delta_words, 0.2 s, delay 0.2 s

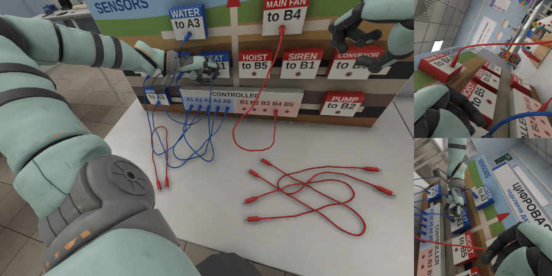R 181 148 249, 2 91 42, -57 -34 75, 7, tips 15 26 90, 15 54 91, 5 36 62. L -27 298 492, 53 82 19, -85 52 11, 7, tips 15 -26 90, 15 -54 91, 6 -37 63. Base. Head 49 41. Camera 513, -12 75 65, 99 15 0

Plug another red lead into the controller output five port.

R right 21 down 70 near 20 tipnear 1 ccw 24 tipright 9 close 1t500500500i500500500m500500500 L left 13 up 38 near 43 tipaway 2 cw 6 tipright 4 open 1t500500500i500500500m500500500 B500500500 E499500
